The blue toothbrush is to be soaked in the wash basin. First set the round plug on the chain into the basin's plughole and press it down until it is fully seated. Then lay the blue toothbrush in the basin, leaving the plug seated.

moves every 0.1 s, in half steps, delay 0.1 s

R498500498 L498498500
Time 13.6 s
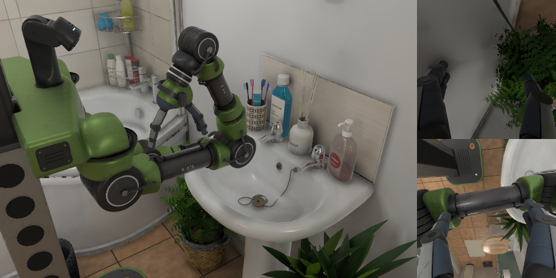C531 R479619458500600500583500555126t500425646i512574647m488574647e516644484 L515770609540588527427548451126t500575645i512426647m488426647e434699556

L489484492503500495500
L473460482509500485500
L455436469515500478500
R496498499 L439418459517500475500
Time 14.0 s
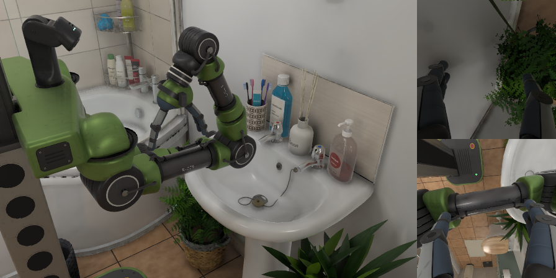C531 R479619457500600500583500555126t500425646i512574647m488574647e516644484 L511764607546584530431555454126t500575645i512426647m488426647e428705551

L433414456515500476500
L433422456512500480500
L448440465509500485500
L466464477
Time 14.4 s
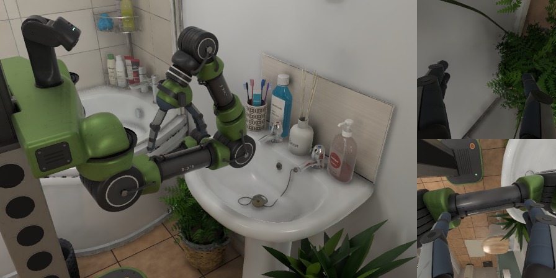C531 R479619458500600500583500555126t500425646i512574647m488574647e515644484 L503754601553577535436564457126t500575645i512426647m488426647e414716542

hold
hold
hold
hold
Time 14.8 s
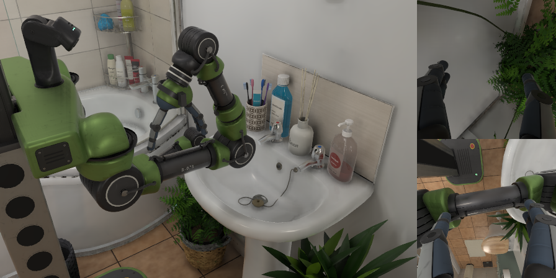C531 R479619458500600500583500555126t500425646i512574647m488574647e515644484 L501752600555576536437566458126t500575645i512426647m488426647e411717540

hold
hold
L498496500
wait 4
R498494498 L500494500
R498486498e500490498 L500486500e502486500
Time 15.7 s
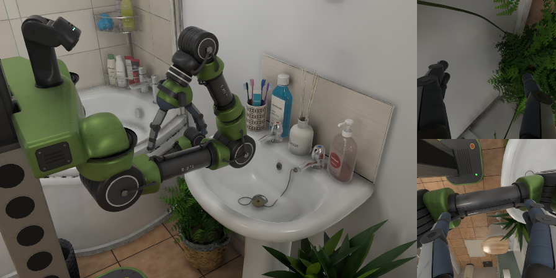C531 R479619458500600500583500555126t500425646i512574647m488574647e515644484 L501751600555576536437566458126t500575645i512426647m488426647e411717540

R498476498e500480498 L500474500e502474500
R498464500e500468500 L498462498e502460500
R498454500e500458500 L498452498e502452500
R498442500e500446500 L498440498e502446500
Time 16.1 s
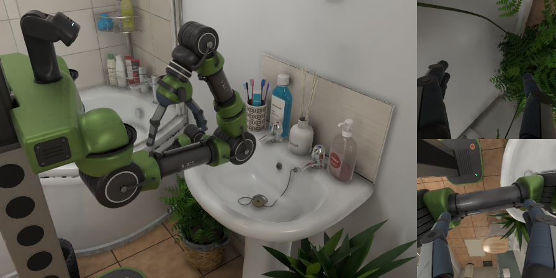C531 R479613458500600500583500555126t500425646i512574647m488574647e516640484 L501746600555576536437566458126t500575645i512426647m488426647e411712540

R498430498e502434500 L498430500e504442503
R498432498e502436500 L500432500e504440503
R498434498e500438500 L498434500e504440503
R498438500e500442500 L498438500e502440502
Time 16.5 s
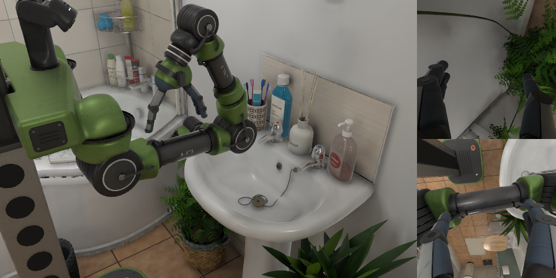C531 R479604457500600500583500555126t500425646i512574647m488574647e516629484 L501736600555576536437566458126t500575645i512426647m488426647e412703541

R498440500e500444500 L498438500e502440500
R498440500e500442500 L498438500e502440500
R498442498e500446500 L500440500e502440500
R498440498e500444500 L500440498e502440500
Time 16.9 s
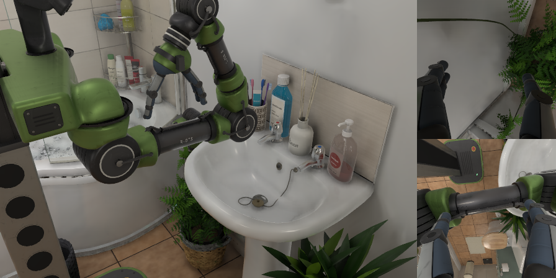C531 R479594458500600500583500555126t500425646i512574647m488574647e516620484 L501726600555576536437566458126t500575645i512426647m488426647e411694541

R498442498e500446500 L500442498e502440500
R498440498e500444500 L498440498e502440500
R498442500e500446500 L498440500e502440500
R496442499e500446500 L498442500e502440500
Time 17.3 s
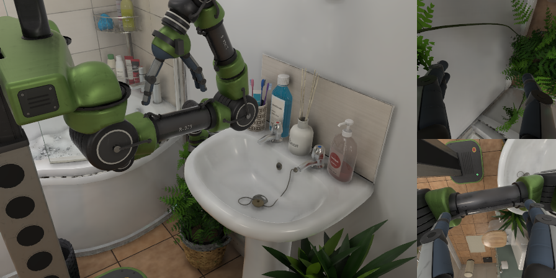C531 R479585458500600500583500555126t500425646i512574647m488574647e516611484 L501717600554576536437565458126t500575645i512431648m488426647e411685541

R496442499e500444500 L500438500e502440502
R496442497e500446500 L500438500i500492497e502440500
R498440498e500444498 L500432500i500485495e502440500
R497440495e500444498 L500428498i500475492e500440500
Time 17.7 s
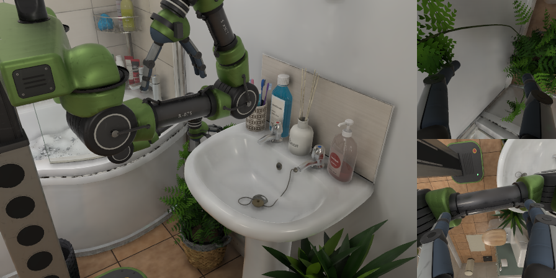C531 R479577458500600500583500555126t500425646i512574647m488574647e516602484 L501711600553577536436564457120t500575645i512450653m488427647e412676541

R497440495e500444498 L500424498i500466489e498440500
R495440495e500446498 L500424498i500461486e498440500
R497440495e500446500 L500426498i500458484m500498499e498442500
R497442495e500448500 L498430498i500455481e496444497
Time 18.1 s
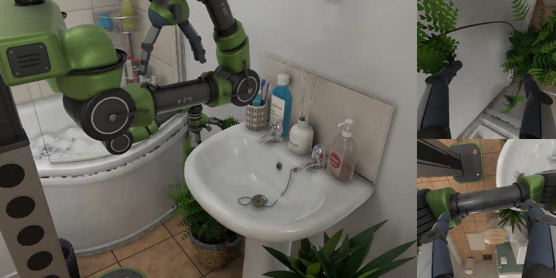C531 R479567458500600500583500555126t500425646i512574647m488574647e516593484 L501700600553577535436563457123t500575645i512445652m488426647e412667541

R497442495e500448500 L498428498i500454479e496444497
R497442495e500448500 L498430498i500454477e495444497
R497442495e500448500 L498430498i500455475e495444497
R497444495e500450500 L498432498i500457474e495444497
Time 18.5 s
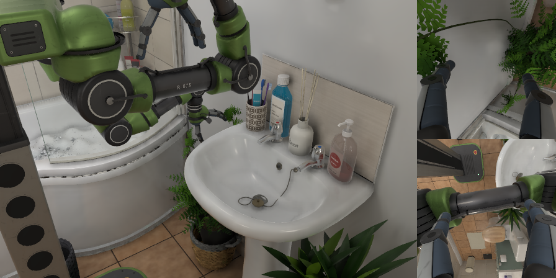C531 R479558458500600500583500555126t500425646i512574647m488574647e516584484 L501691600552578535435563457126t500575645i512428649m488426646e412658541

R497450495e498456498 L498438498i500462474e493446496
R496458497e498464498 L498448498i500464473e491450496
R496470497 L496460497e491464496
R496480497 Li500468475
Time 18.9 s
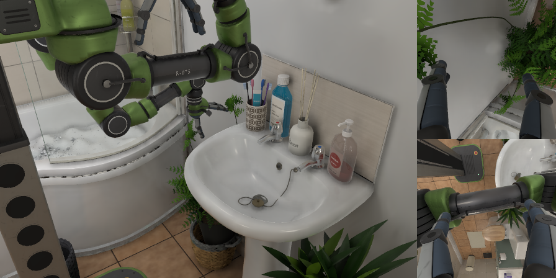C531 R479552458500600500583500555126t500425646i512574647m488574647e516577484 L501686600552578535435563457126t500575645i512423647m488426646e412650541

R497490495 Li500470477
Li500472479
L498486498i500474480
Li500476481
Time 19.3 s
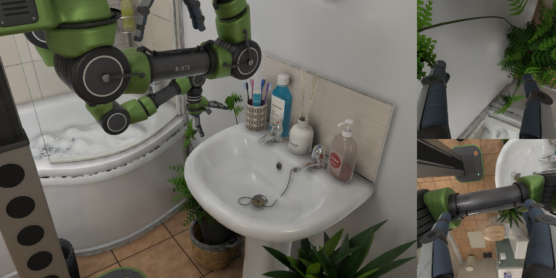C531 R479551458500600500583500555126t500425646i512574647m488574647e516576484 L501685600552577535435563457126t500575645i512424647m488426646e412649541

Li500477482
Li500478482
Li500478482
Li500479484
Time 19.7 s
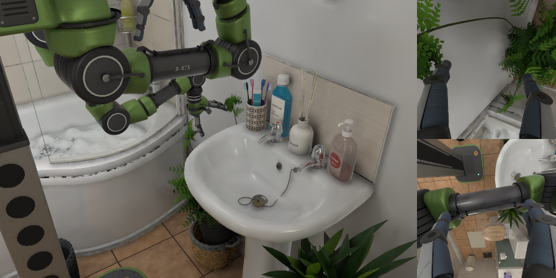C531 R479551458500600500583500555126t500425646i512574647m488574647e516576484 L501685600553577535435563457126t500575645i512437649m488426646e412649541

Li500473485
Li500468485
Li500465485
Li500464485
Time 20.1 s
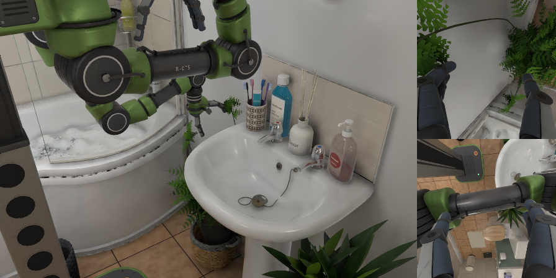C531 R479551458500600500583500555126t500425646i512574647m488574647e516576484 L501685600553577535436563457126t500575645i512438646m488426646e412649541

Li500463485
Li500463484
Li500464484
Li500466483
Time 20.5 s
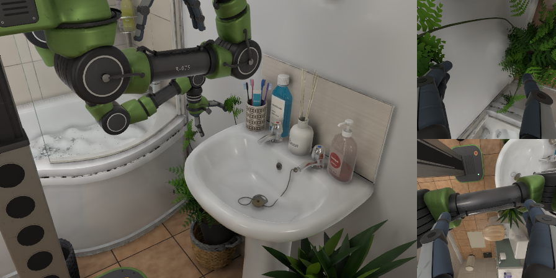C531 R479551458500600500583500555126t500425646i512574647m488574647e516576484 L501685600552577535435563457126t500575645i512431647m488426646e412649541

Li500466483
Rt500501500i500499500m500499500 Lt500498500i500476488m500502500
R504508489491494502500t500510500i500490500m500490500 L504480501506506491500t500490500i500503498m500511500
R517524479479488504500t500512500i500488500m500488500 L513472505511512488500t500488500i500507498m500513500
R533542468462476507500t500511499i500489499m500489499 L522460511515518487500t500489500i500506498m500512500
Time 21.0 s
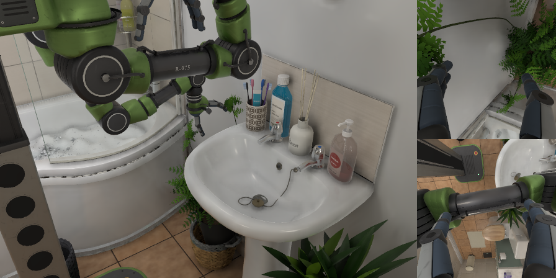C531 R479552457500600498583501556120t500431646i512568647m488568647e515578484 L501684600553577535435564459113t500569646i512446649m488433647e412648541

R549558461449466510500t500510499i500490499m500490499 L528454514516524489500t500489500i500505498m500511500
R564572458439456510500t500511500i500489500m500489500 L539432518518530489500t500489500i500495499m500512500
R573582460435450509500t500512500i500488500m500488500 L540424516520536492500t500489500i500500499m500512500
R580590467437442508500t500512500i500488499m500488499 L540416516524540493500t500489500i500504501m500512500
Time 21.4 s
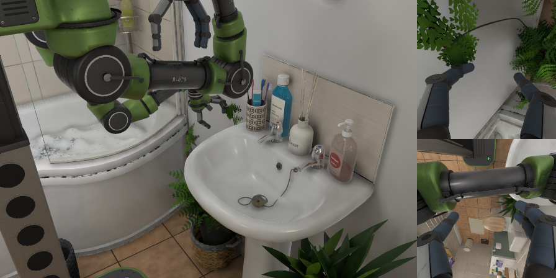C531 R489562450497594467569526568088t500446646i512552647m488552647e507599485 L508674604563570534434571475078t500554646i512468647m488449647e415647543

R586600481439436508500t500512496i500488495m500488495 L534422513525542497500t500489500i500512500m500512500
R589612495444430507500t500512490i500488489m500488489 L535418511527542499500t500489500i500512500m500512500
R588624510447426508500t500513485i500488486m500488486 L533412509527542499500t500489500i500506500m500512500
R579638522455422509500t500505499i500497500m500497500 L528406502529542500500t500489500i500503500m500512500
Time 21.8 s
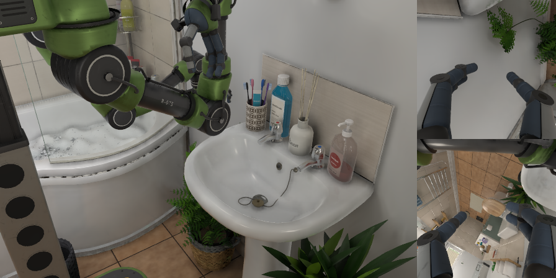C531 R501576448507582443546548575060t500460639i512537639m488537639e489626478 L513664606570566528432573497055t500542646i512479647m488461647e419644546

R569652532463420511500t500500499i500500499m500500499 L523404497529542498500t500488500m500512500
R557662542471422514500t500502499i500499499m500499499 L518402491531540500500t500488500m500512500
R547668550478426518500t500512493i500491494m500491494 L513402486531540500500t500487500m500511500
R541668559485430522500t500519491i500486494m500486494 L512402480533540500500t500494500m500505500
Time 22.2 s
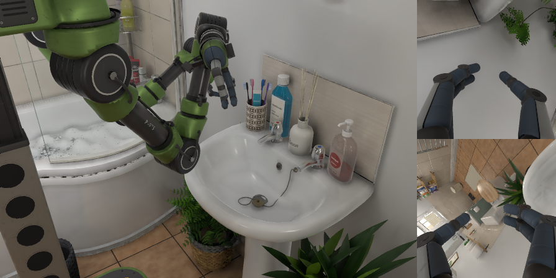C531 R512598452528570434511566574051t500465635i512534635m488534635e468646464 L517649605576562522434572523033t500528646i512480647m488475647e422642547

R542668566491436525500t500499496i500500496m500500496 L509404473535538501500t500494500m500504500
R547662573497444526500t500496498i500501498m500501498 L511406465534538503500t500496498i500503499m500503499
R552658576500450529500t500490500i500507499m500507499 L510408459536536505500t500498500i500501500m500501500
R558652579506456530500 L513414454535536507500t500499500m500501500
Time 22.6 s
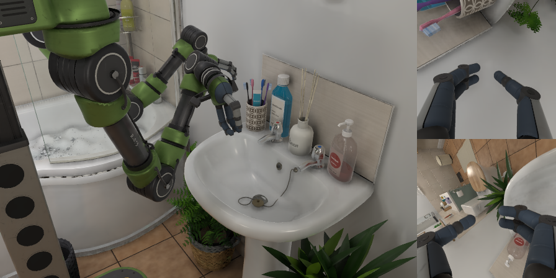C531 R521627464540571442475569567043t500470629i512529631m488529631e456652451 L519633600579559516442563552022t500520645i512482646m488481646e426640547

R563650580510460531500 L519420447535536509500i500499500
R564650578514466531500i500501500m500501500 L531430439534534513500
R564652576520470535500 L540438433535532517500
R560654575523476535500 L551450429533528521500
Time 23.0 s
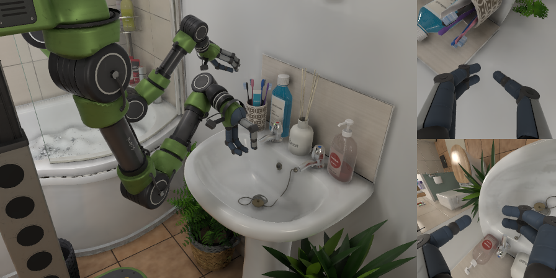C531 R530651477538580453451560563048t500467629i512532630m488532630e456653450 L523622592578561513450548572022t500520646i512481646m488481647e432637544

R555656572529480538500 L560462426530526522500
R545658568533484539500 L561474431526522522500
R536660564539490540500 L560482437522518521500
R525654560541494541500 L552490445519514518500
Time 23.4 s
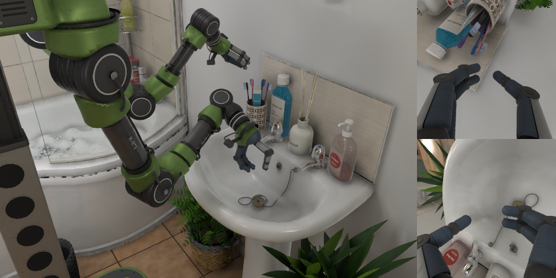C531 R538676488523592469434538565048t500467629i512532630m488532630e460652451 L533617581572569513455531584022t500520646i512481646m488481647e440632540

R514642554541500539500 L544494452515510517500
R507620544538504534500 L537496458511508515500
R499596536533506529500 L531496466510506512500
R497566526524506521500 L522496474507506507500
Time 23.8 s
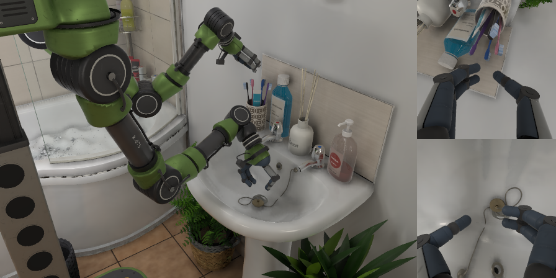C531 R539697496504599488430511571048t500467629i512532630m488532630e465650453 L539617575566574514458521588022t500520646i512481646m488481647e446628536

hold
hold
hold
L498498500500500500500
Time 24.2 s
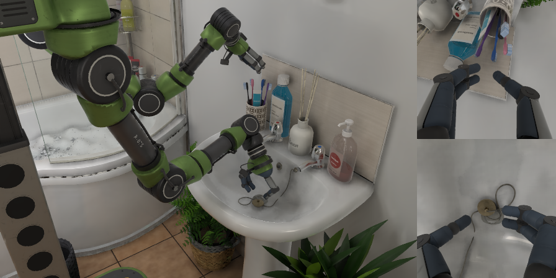C531 R538701498498600494431503572048t500467629i512532630m488532630e466650453 L541617573565575515459519589022t500520646i512481646m488481647e447627534

L498498500
hold
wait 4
R498498498t500506500i500494500m500494500
R498502498498506498500t500512500i500488500m500488500
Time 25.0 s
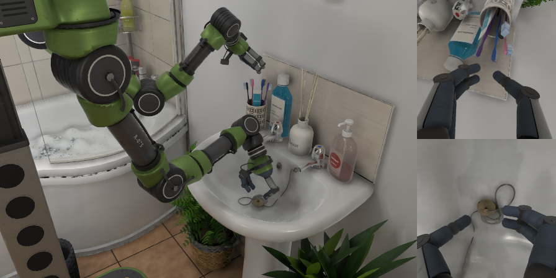C531 R538701498498600494431503572043t500470629i512529631m488529631e466650453 L541617573565575515459519589022t500520646i512481646m488481647e447627534

R500504498498510498500t500512500i500488500m500488500
R500508500496514497500t500512500i500488500m500488500
R500510500496514497500t500504500i500498500m500498500
R500510500497514495500t500506497i500496498m500496498
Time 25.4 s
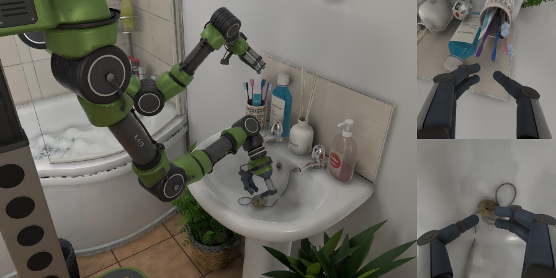C531 R539703498499600493435505576020t500481629i512518631m488518631e467649454 L541617573565575515459519589022t500520646i512481646m488481647e447627534

R502510500497516495500t500504500i500495500m500495500
R502510500497516495500i500495500m500495500
R502510500495516497500t500503502i500496501m500496501
R500510498495516497500t500504498i500497499m500497499
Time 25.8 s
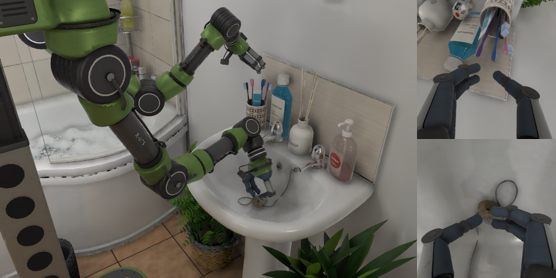C531 R539705498501600490443508582011t500486630i512514630m488514630e468648455 L541617573565575515459519589022t500520646i512481646m488481647e447627534

R500510498496514497500t500501500i500499500m500499500
R500510500i500499500m500499500
R498510500
R498512500
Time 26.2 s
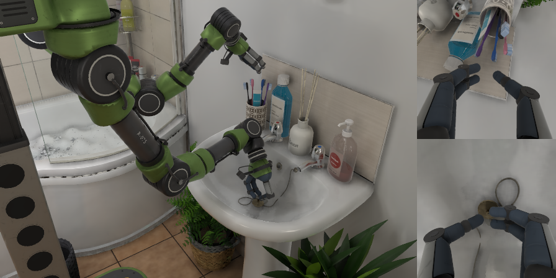C531 R539706498501599489447510584009t500487629i512513630m488513630e469648457 L541617573565575515459519589022t500520646i512481646m488481647e447627534

R498512498
R498514498
R498514498
R498514498
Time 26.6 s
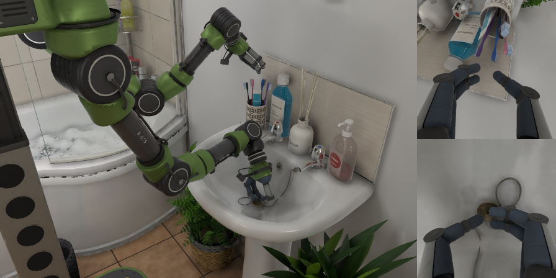C531 R539709498501599489447510584009t500487629i512512630m488512630e469648457 L541617573565575515459519589022t500520646i512481646m488481647e447627534

R498512500
R498512500
R498498500
hold
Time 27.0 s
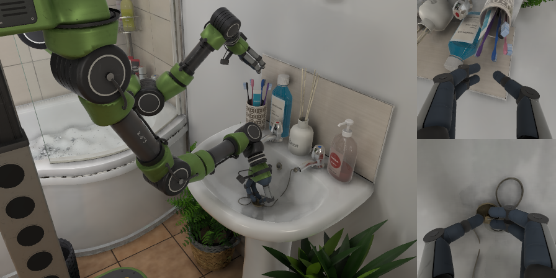C531 R539710498501599489447510584009t500486629i512512630m488512630e469648457 L541616573565575515459519589022t500520646i512481646m488481647e447627534

Ri500501501
Ri500501501
hold
Ri500501501
hold
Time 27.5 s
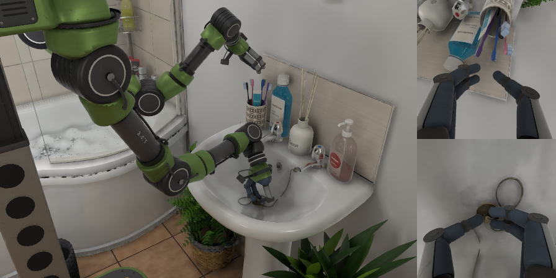C531 R540710498501599489447510584009t500486629i512512630m488512630e469648457 L541617573565575515459519589022t500520646i512481646m488481647e447627534

Ri500501501
R498500500
R498502500
R500502502501500496500
R502502509503500495500
R505502515507500493500i500501502
R506502520510500492500
